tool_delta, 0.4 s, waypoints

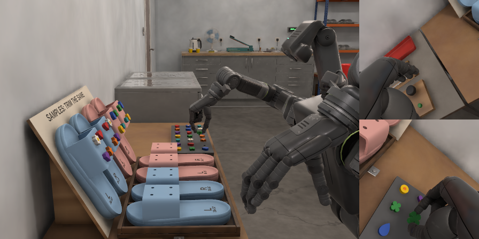R 75 358 1298, 0 100 -1, -100 0 0, 7, tips 15 31 125, 15 62 125, 6 45 64, -10 42 58, -22 41 52. L 163 246 494, 0 100 0, 100 0 2, 96, tips 15 12 123, 21 -106 124, 4 -106 125, -13 -107 122, -28 -104 102. Base. Camera 432, 0 24 97, 100 0 0

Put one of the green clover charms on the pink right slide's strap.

R617583456501500499493t501509498i501492498m500500500r499500500l501499501 L500499501 B500500500
